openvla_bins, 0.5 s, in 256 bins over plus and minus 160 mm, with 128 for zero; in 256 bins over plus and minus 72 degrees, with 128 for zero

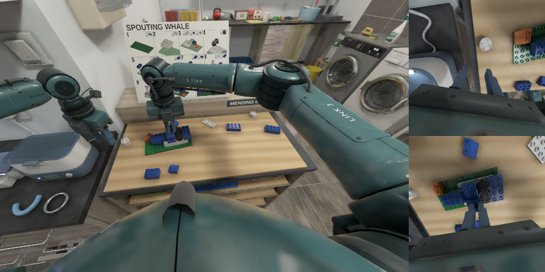R -124 -25 513, 0 67 74, 97 -20 17, 8. L -351 14 484, 0 67 75, 98 15 -14, 38. Base. Head -7 48. Camera 464, 0 -67 -74

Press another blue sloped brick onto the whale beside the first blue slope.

129 139 140 127 128 127 1 128 128 128 128 128 128 89 128 128 128 128 128
